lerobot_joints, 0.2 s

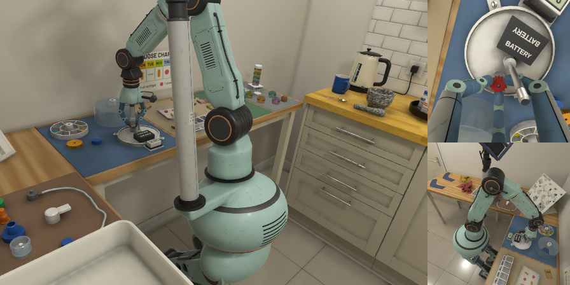R joints -16 8 118 -5 45 -70, 363 105 44, -2 -1 -100, 0 100 -1, 23, tips 0 -19 146, 17 9 146, -17 10 146. Torso joints 196. Base. Camera -640 677 582, 62 -63 -47, -68 -73 10
{"j1.pos": -16.1, "j2.pos": 8.4, "j3.pos": 118.2, "j4.pos": -4.9, "j5.pos": 44.5, "j6.pos": -70.5, "grip.pos": 16, "thumb_x.pos": 0.0, "thumb_y.pos": -19.3, "thumb_z.pos": 145.6, "index_x.pos": 16.5, "index_y.pos": 8.9, "index_z.pos": 146.4, "middle_x.pos": -17.2, "middle_y.pos": 9.9, "middle_z.pos": 145.9, "t1.pos": 196.2, "forward.pos": 0.0, "left.pos": 0.0, "turn_left.pos": 0.0}

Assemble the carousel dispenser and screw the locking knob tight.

{"j1.pos": -16.2, "j2.pos": 7.6, "j3.pos": 118.0, "j4.pos": -4.6, "j5.pos": 45.4, "j6.pos": -70.6, "grip.pos": 20, "thumb_x.pos": 0.0, "thumb_y.pos": -23.3, "thumb_z.pos": 145.6, "index_x.pos": 20.1, "index_y.pos": 10.5, "index_z.pos": 146.3, "middle_x.pos": -20.7, "middle_y.pos": 12.5, "middle_z.pos": 145.9, "t1.pos": 196.2, "forward.pos": 0.0, "left.pos": 0.0, "turn_left.pos": 0.0}
